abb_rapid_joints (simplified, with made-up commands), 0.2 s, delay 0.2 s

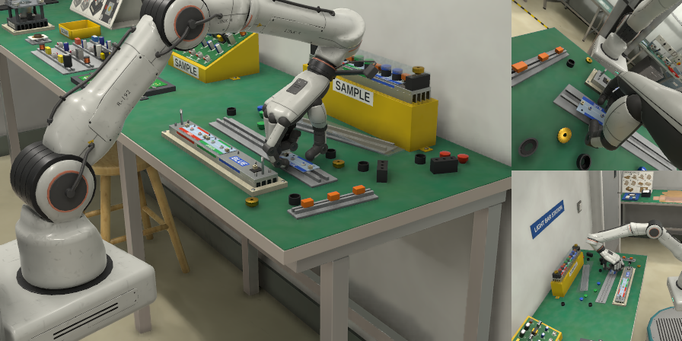R joints 8 41 67 -51 139 130, 583 -91 9, 0 0 -100, -98 21 0, 25, tips 23 34 154, 24 99 157, 9 62 105, -14 57 94, -31 56 85. Torso joints 334. Base. Camera -604 -1176 688, 64 66 -39, 71 -71 -3
MoveAbsJ [8.5,41.4,67.2,-51.2,139.2,130.2], v10, fine, tool0;
g_MoveTo 25.1;
Set_thumb [23.2,34.1,154.5];
Set_index [23.5,99.3,156.7];
Set_middle [8.9,61.7,105.3];
Set_ring [-14.1,57.2,93.8];
Set_little [-30.5,55.6,84.9];
Set_torso [334.2];
Set_base [0.0,0.0,0.0];

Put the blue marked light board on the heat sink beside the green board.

MoveAbsJ [8.5,41.2,67.7,-50.7,138.3,130.7], v10, fine, tool0;
g_MoveTo 21.9;
Set_thumb [24.2,38.1,154.5];
Set_index [24.5,96.3,156.7];
Set_middle [8.9,61.7,105.4];
Set_ring [-14.2,57.1,93.8];
Set_little [-30.2,55.7,85.0];
Set_base [0.1,0.1,0.0];
